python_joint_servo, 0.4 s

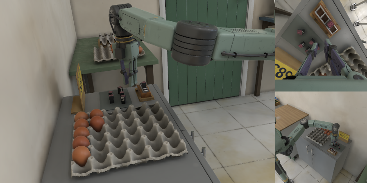R joints -32 100 84 92 80 96 58, 745 -140 89, 0 0 -100, -87 49 0, 21. Torso joints 609. Base. Camera 632 744 435, 9 -91 -41, -99 -6 -9
arm.servo_j([-0.558, 1.740, 1.458, 1.613, 1.392, 1.677, 1.008])
arm.gripper.move(0.021)
torso.move(0.609)
base.move(0.000, 0.000, 0.000)

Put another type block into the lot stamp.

arm.servo_j([-0.562, 1.711, 1.436, 1.571, 1.433, 1.702, 1.767])
